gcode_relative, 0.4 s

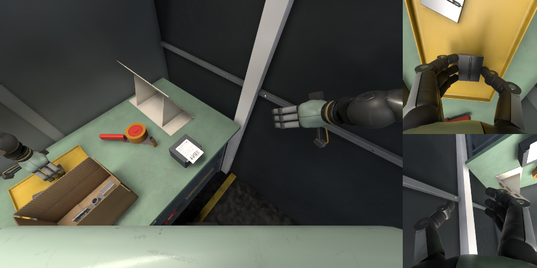R 496 -292 329, 61 24 -76, -33 94 4, 59, tips 0 -40 145, 23 37 146, 0 37 146, -23 38 146. L 406 678 47, -1 0 -100, 62 78 -1, 41, tips 0 29 144, 23 -29 147, 0 -29 146, -23 -29 146. Base. Head 0 55. Camera 127 3 746, 57 0 -82, 0 -100 0

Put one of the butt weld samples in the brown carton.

T1 G91 G1 X-0.9 Y-1.0 Z0.1 A0.0 B0.0 C0.0 S58.9
T2 G91 G1 X-0.4 Y-0.3 Z15.9 A0.0 B0.0 C0.0 S26.1
